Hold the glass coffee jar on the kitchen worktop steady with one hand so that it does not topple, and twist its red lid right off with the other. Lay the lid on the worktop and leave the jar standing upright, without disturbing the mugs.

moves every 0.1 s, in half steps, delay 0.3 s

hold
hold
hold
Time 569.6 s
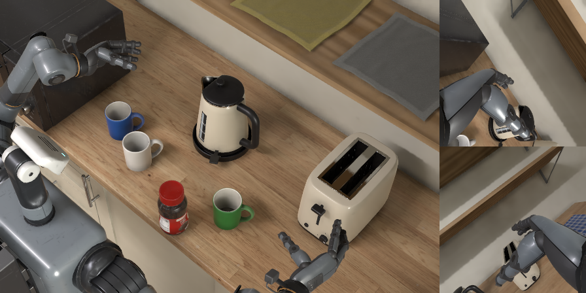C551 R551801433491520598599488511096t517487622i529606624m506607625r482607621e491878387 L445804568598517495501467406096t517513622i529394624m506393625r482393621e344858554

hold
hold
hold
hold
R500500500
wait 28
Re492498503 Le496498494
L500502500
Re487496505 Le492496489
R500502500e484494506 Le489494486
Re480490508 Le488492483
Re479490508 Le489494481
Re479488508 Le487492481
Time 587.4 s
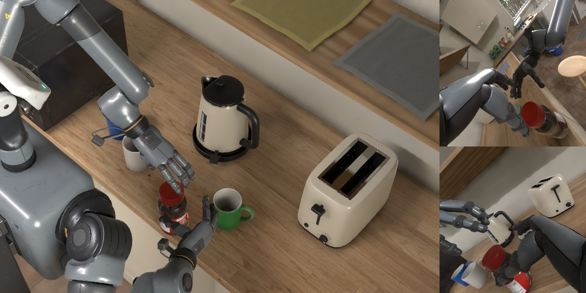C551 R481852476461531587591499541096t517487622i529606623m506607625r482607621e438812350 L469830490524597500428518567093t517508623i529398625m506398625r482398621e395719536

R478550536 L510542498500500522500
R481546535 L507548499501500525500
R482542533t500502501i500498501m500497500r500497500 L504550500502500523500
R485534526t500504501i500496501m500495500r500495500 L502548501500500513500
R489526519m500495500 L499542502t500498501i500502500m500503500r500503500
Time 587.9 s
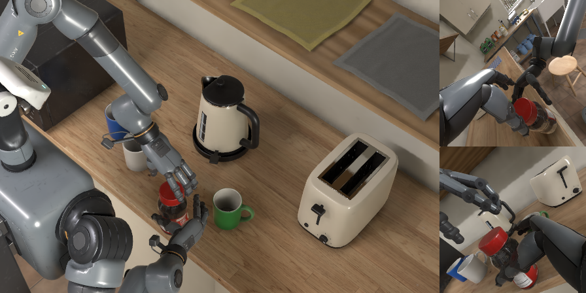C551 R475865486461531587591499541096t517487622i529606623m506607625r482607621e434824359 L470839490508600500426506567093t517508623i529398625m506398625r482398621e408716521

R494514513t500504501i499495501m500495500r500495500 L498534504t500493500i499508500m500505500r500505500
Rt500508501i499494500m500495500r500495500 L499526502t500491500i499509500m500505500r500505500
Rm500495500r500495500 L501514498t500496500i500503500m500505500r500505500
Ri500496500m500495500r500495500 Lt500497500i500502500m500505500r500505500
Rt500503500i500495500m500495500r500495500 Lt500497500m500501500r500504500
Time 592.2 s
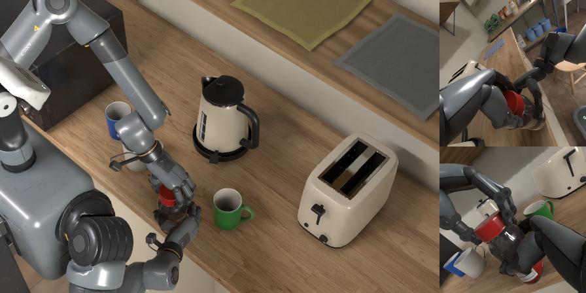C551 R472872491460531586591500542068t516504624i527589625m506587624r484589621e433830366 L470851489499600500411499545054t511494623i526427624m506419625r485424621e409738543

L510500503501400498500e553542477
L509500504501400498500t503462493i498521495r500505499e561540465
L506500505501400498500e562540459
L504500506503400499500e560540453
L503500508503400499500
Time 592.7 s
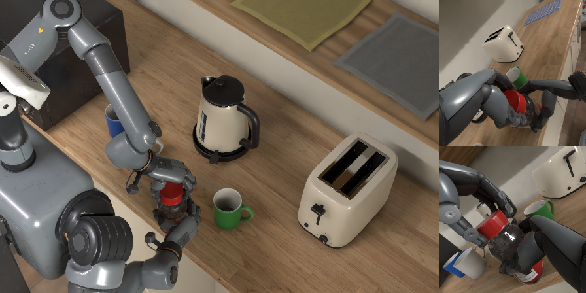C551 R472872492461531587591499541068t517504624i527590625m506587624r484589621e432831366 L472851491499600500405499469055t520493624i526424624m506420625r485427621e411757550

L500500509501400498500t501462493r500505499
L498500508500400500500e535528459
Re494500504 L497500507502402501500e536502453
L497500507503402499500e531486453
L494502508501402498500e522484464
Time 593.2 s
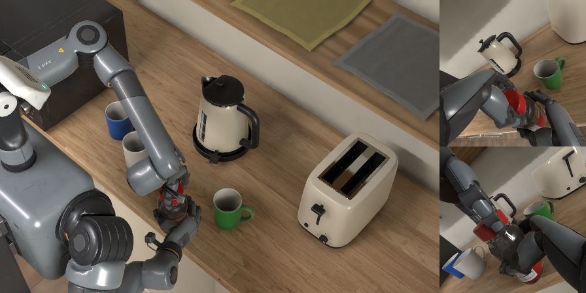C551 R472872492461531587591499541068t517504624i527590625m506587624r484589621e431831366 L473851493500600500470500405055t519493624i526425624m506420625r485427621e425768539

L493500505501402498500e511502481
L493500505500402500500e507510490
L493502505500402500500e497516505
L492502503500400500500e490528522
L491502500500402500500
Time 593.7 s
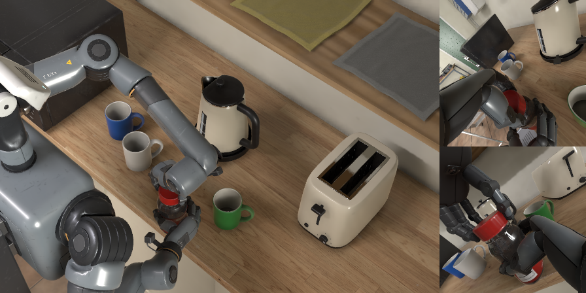C551 R472872492461531587591499541068t517504624i527589625m506587624r484589621e430831367 L472851495500600500559500420055t518493624i526425624m506420625r485427621e432768530

L491502500501402498500t501462493
L492502498501400498500
L492502498500400500500
L493502497499402497500
L494504495499402497500e438526561
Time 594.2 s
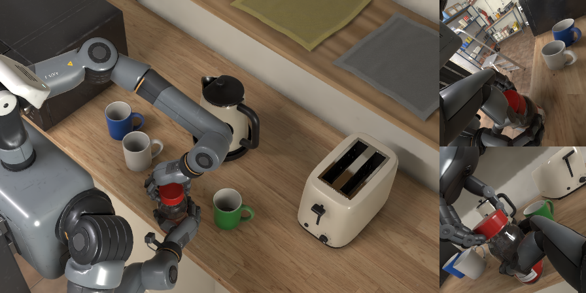C551 R472872492461531587591499541068t517504624i527589625m506587624r484589621e430830367 L470850495500600501600500501055t518493624i526425624m506420625r485426621e428775535

L496500494501406498500e436522556
L498496495501416498500
L500492496499430497500
L500492496499450497500
L500496496499468497500
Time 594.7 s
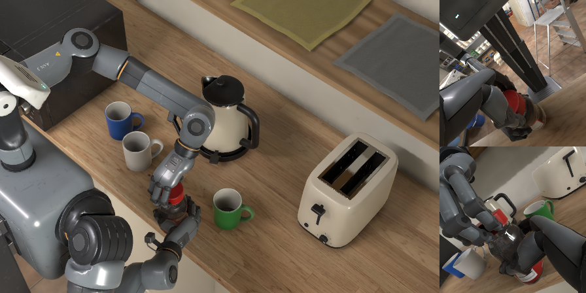C551 R472872492461531587591499541068t517504624i527589625m506587624r484589621e431831367 L468850494499600501559500581055t517493624i526425624m506419625r485426621e414781550

L501498498
L500500500500496500500
hold
hold
hold
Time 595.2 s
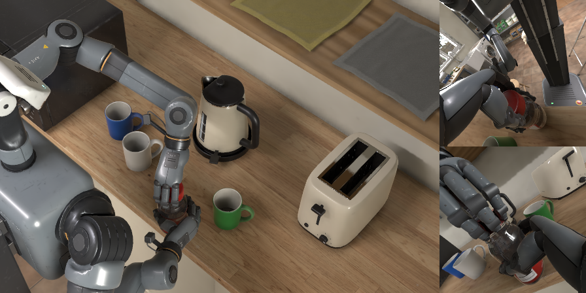C551 R472872492461531587591500541068t517504624i527589625m506587624r484589621e430831367 L468849493500600500521500598055t517493624i526425624m506419625r485426621e404781556

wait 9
L501492503500516500500
Rt503528498i499484500m500491499r500495500 L501482503500534500500
Rt501509500i500495500m500497500r500498500 L501474503500544500500
Rt500499500i500501500m500501500r500501500 L499470506500548500500
Rt500499500i500501500r500502500 L491472518502536496500
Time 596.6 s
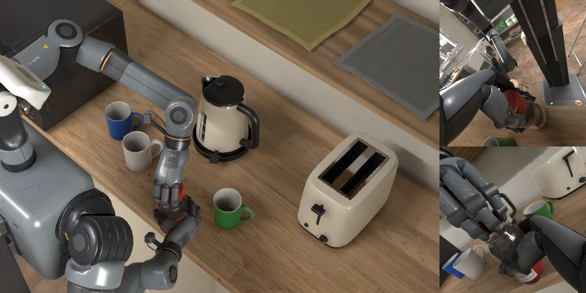C551 R472872492461531587591499541068t517504624i527590625m506587624r484589621e430831367 L468848493499600500525500597054t517493624i526425624m506419625r485426621e405781556

Rt500499500i500502500m500502500r500503500 L479474534505518489500
Rt500499500i500503500m500503500r500503500 L464484558510512474500t504462493
Rt500496500i501506500m500507500r499506500 L453498575515514463500
Rt500491500i501508501m500513500r499511500 L452516577515514469500
R500500500t500487498i501509500m500515500r499514500 L457530572510516483500
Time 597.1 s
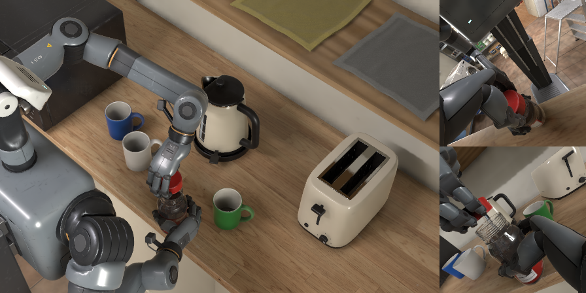C551 R472872491461531587591500541073t517500624i528591625m506589625r484590621e430831367 L467841497504600502556496583054t517493624i526425624m506419625r485426621e407776555

Rt500491498i501507499m500511500 L465550563506516496500
R504498497i501505499 L475566552502514505500
R507484486 L484576539500514513500
R514466471 L489584528499516521500
R522446453 L496588513494516526500
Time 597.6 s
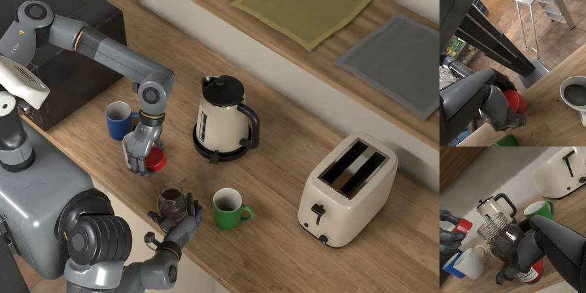C551 R472872492461531587591499541096t517488622i529603625m506605625r482606621e431831367 L455847517527596510564475573055t518493624i526425624m506420625r485426621e387773564

R529432439 L500588504493514528500
R535428432 L502584501495510524500
R536430433 L502574501496506518500
R536436439 L500560500497502510500
R535444446 L500544500
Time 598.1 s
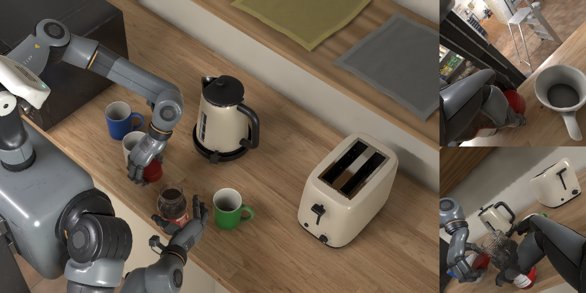C551 R477861482461531587591500541096t517487622i529604624m506607625r482607621e434821357 L452870524508600503577492564054t518493624i526425624m506420625r485426621e396786560

R530458457 L499522502t501462493
R524472467 L500506500
R515486483 L500500500
hold
hold
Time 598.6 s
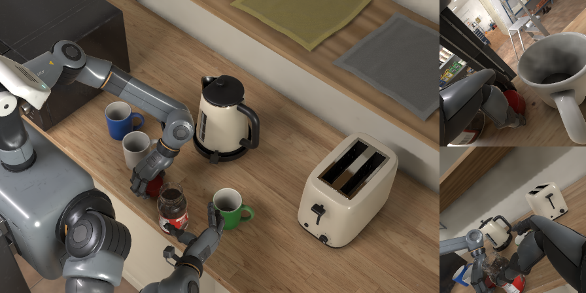C551 R486844466461531587591500541096t517487622i529604624m506607625r482607621e439801345 L452885524499600500579501562054t518493624i526425624m506420625r485426621e403796554

hold
R500500500
R500500500499500502500
L500504500
L500510500
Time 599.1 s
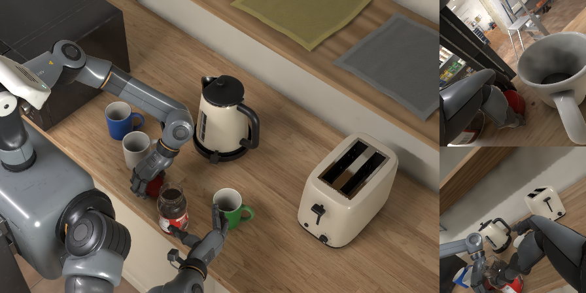C551 R488842464461531587591499541096t517487622i529604624m506607625r482607621e439798344 L452885524500600500579500562054t517493624i526425624m506420625r485426621e403796554

L500512500
L500500500
hold
hold
L500500500
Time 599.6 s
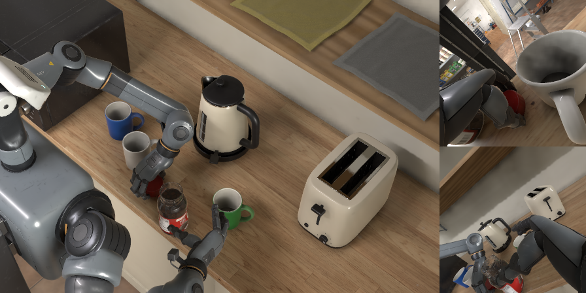C551 R488842464461531587591500541096t517487622i529604624m506607625r482607621e440798344 L452885524499600500579500562054t517494624i526425624m506420624r485426621e403796554

hold
hold
Lt501476498i499512498m500508499r500503499
Lt500496500i500502500m500501500r500501500
Lt500501500i500499500m500499500r500499500
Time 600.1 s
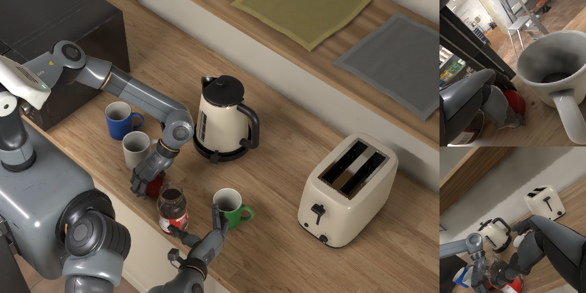C551 R488842464461531587591500541096t517487622i529604624m506607625r482607621e440798344 L452885524500600500579500562054t517493624i526425624m506420624r485426621e403796554

Lt500501500i500499500m500498500r500498500
Lt500501500i500498500m500498500r500497500
Lt500501500i500498500m500497500r500497500
Lt500504500i501489500m500492500r499490500
Lt500505500i501486500m500488500r499486500
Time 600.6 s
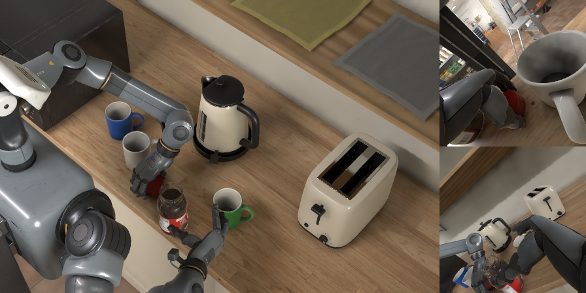C551 R488842464461531587591500541096t517487622i529604624m506607625r482607621e440798344 L452885524500600500579500562059t517497623i526423625m506418624r485424621e403796554

Lt500502500i501489500m500488500r499488500
Lt500498500m500491500
L500492500t500501500i501495500m500490499r499494500
L500470500t500506500i501491500m500487499r499491500
L496444500502500496500m500495500
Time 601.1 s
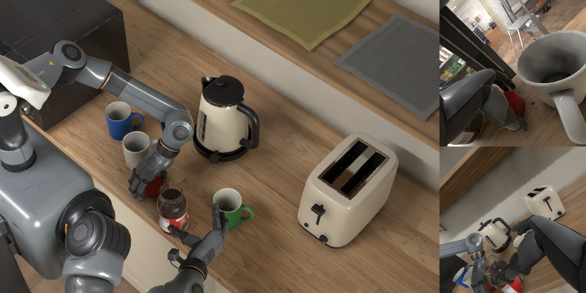C551 R488842464461531587591500541096t517487622i529604624m506607625r482607621e440798344 L452885524500600500579500562077t516501623i528409625m506406624r484410621e403796554

L488418501503500490500m500502501
L479402501506500483500
L469402501510500474500
L460408501510500469500
L454418504508500473500m500501500
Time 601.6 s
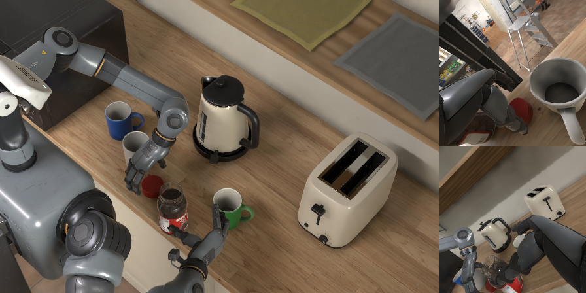C551 R488842464461531587591500541096t517487622i529604624m506607625r482607621e440798344 L451871524505600502579494562091t516506623i528400625m506398624r483400621e398789558

L454432504506500483500
L462448502502500492500
L472466502502500496500
L488486501
L497498501
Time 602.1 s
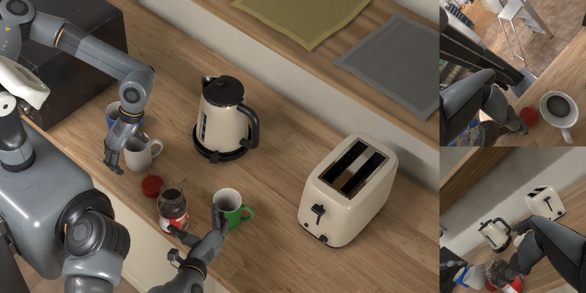C551 R488842464461531587591500541096t517487622i529604624m506607625r482607621e440798344 L440848525528595511575471560090t516507623i528400625m506400625r483400621e375771566

hold
hold
hold
hold
hold
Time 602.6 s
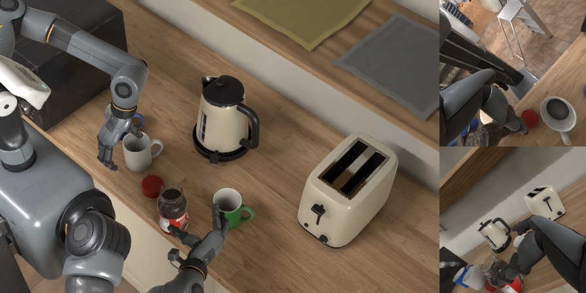C551 R488842464461531587591500541096t517487622i529604624m506607625r482607621e440798344 L437845525529595512574470560090t516507623i528400625m506400625r483400621e370768566

hold
hold
hold
hold
hold
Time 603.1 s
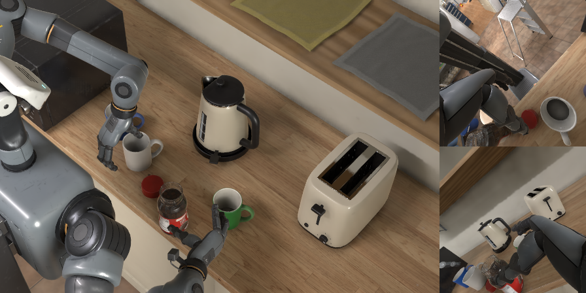C551 R488842464461531587591500541096t517487622i529604624m506607625r482607621e440798344 L437845525529595512574470560090t516507623i528400625m506400625r483400621e370768566

hold
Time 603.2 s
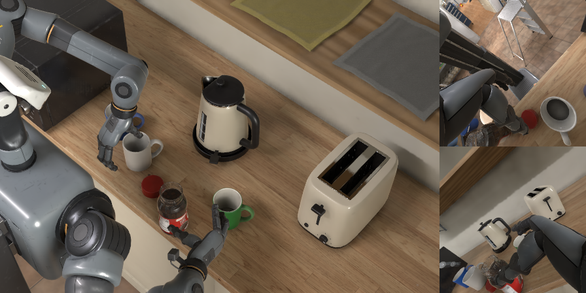C551 R488842464461531587591500541096t517487622i529604624m506607625r482607621e440798344 L437845525529595511574470560090t516507623i528400625m506400625r483400621e370768566

hold
hold
hold
hold
hold
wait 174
done
